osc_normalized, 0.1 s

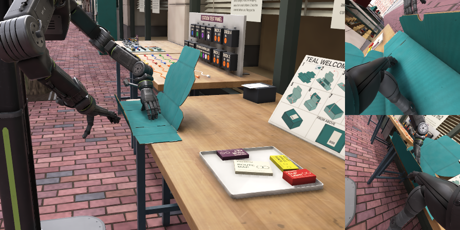R 203 -194 822, 9 7 -99, 72 68 12, 81, tips 13 -31 89, 17 110 90, 3 111 91, -10 111 88, -26 105 70. L 408 28 798, 1 -2 -100, -8 100 -2, 81, tips 13 31 89, 17 -111 90, 4 -110 91, -10 -111 88, -26 -105 69. Base. Camera 155 -1387 1236, 24 93 -29, 97 -25 1

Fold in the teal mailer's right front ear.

[0.070, -0.010, 0.004, -0.001, 0.004, 0.002, -1.00, 0.000, 0.000, 0.000, 0.000, 0.000, 0.000, 0.000, 0.000, 0.000, 0.000, 0.000, 0.000, 0.000, 0.000, 0.000, 0.000, 0.000, 0.000, 0.000, 0.000, 0.000, -1.00, 0.000, 0.000, 0.000, 0.000, 0.000, 0.000, 0.000, 0.000, 0.000, 0.000, 0.000, 0.000, 0.000, 0.000, 0.000, 0.000, 0.000, 0.000]
